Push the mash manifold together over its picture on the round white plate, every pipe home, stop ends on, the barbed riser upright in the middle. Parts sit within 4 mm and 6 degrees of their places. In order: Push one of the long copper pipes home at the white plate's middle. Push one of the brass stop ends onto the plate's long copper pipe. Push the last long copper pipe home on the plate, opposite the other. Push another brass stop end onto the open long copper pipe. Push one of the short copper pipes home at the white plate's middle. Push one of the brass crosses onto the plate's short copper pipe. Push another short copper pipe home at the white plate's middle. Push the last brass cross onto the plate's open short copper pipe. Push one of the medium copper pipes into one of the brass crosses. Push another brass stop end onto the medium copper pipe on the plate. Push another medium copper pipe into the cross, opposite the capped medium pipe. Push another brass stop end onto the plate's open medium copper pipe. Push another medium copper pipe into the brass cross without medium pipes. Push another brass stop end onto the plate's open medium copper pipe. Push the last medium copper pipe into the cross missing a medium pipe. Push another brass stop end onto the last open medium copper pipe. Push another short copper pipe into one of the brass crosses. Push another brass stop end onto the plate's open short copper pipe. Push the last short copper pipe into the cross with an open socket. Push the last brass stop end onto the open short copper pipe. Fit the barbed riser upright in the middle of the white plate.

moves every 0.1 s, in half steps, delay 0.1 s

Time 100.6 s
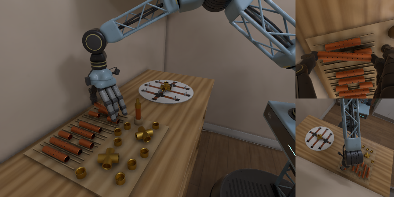C528 R455593411500600500573500431132t500421676i530599675m500576678r470601674e561482417

R558500610499562498500t500515503i500498501
R557500608499564498500i500497501r500497501
R557506608499564498500
R553520601502560499500
R550534593502554499500
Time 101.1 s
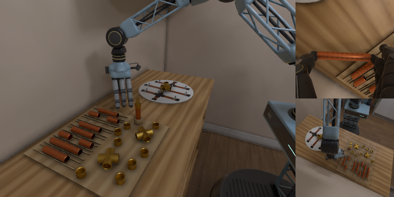C528 R470594439499600499524499403132t500420676i530595676m500575679r470595676e572474424

R534536568500538500500
R521528542500524500500
R511514517
R503506503
hold
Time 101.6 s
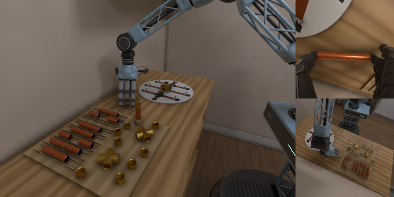C528 R476601452499600499498499400132t500420676i530595676m500575679r470594676e575475428

hold
R502502499
R502506499
R500512500499502498500
R500514500t500512502m500482502
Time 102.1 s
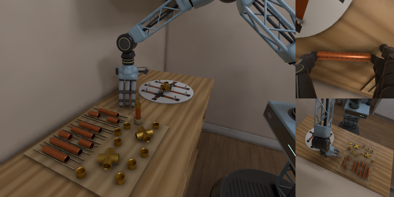C528 R476602452500600499498499400132t500420676i530595676m500575679r470594676e574475428

R500510500t500504501m500494501
Rt500499500m500501500
hold
Rt500499500
Rm500500501
Rt500497501m500502501
Rt500496501i500510495m500509500r500510495
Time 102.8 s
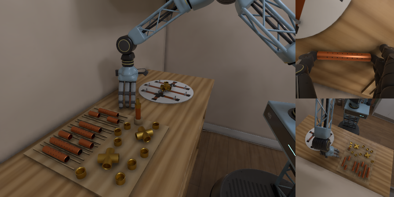C528 R476603452500600499498499400137t500418676i530595676m500578679r470594676e574476429

Rt500493500i500517491r500519489
Ri500517490r500520489
R500496500t500498500i500516489r500519487
R500488500500504500500i500514489r500513491
R500480500500512500500t500501500i500512491m500499500r500509492
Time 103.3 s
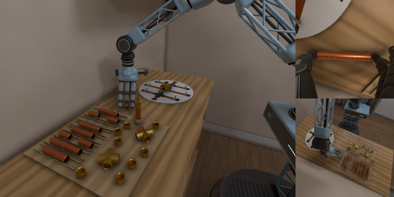C528 R476603452500600499498499400152t500411676i530615665m500587678r470617663e574476429

R500482500500530500500t500505500i500508494m500495500
R500490500502544499500t500508500m500492500
R500498500500546500500t500510500m500490500
R500500500500540500500t500509499m500489499
R501498502500536500500t500508499m500489499
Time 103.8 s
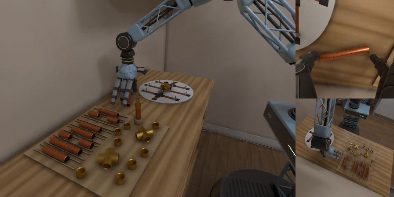C528 R476600452500600499467499405133t500420677i530625657m500577678r470624657e574474425

R500498500500536500500t500506500m500489500
R502498499500536500500t500506500m500490500
R500500500500536500500t500507500m500489501
R500500500500536500500t500508499m500489500
R500500500500536500500t500508499m500488500
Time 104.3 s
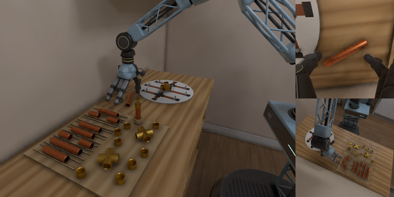C528 R476600452500600500438499421107t500430676i530625657m500560678r470624657e572473421

R500500500500536500500t500508500m500489500
R500500500500536500500t500509500m500489500
R501500502500536500500t500509500m500488500
R500498500500536500500t500510500m500488500
R500500500500536500500t500509500m500488500
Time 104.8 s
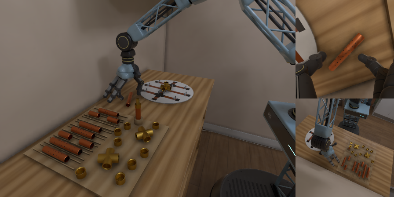C528 R476600452499600500414499449076t500443676i530625657m500542678r470624657e571472417

R500500500500534500500t500509500m500488500
R502500499500534500500t500510500m500488500
R500498500500536500500t500511500m500495500
R500500500500536500500t500512500m500495500
R500500500500536500500t500512500
